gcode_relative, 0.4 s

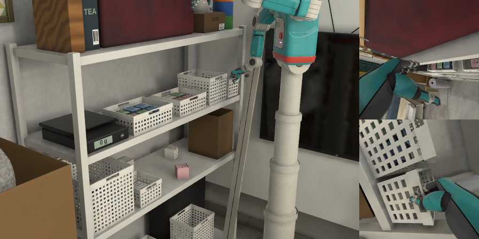R 154 -414 426, 13 -31 -94, 86 -43 26, 0, tips 12 28 82, 14 36 83, 1 34 82, -9 31 80, -18 31 72. L 402 -42 829, 0 0 -100, -100 0 0, 63, tips 10 8 81, 14 -69 82, 3 -70 83, -8 -70 80, -19 -69 68. Camera 741 1716 932, -13 -94 -31, -99 14 0

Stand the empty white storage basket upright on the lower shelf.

T1 G91 G1 X-28.7 Y28.0 Z2.6 A1.2 B0.9 C2.2 S0.0
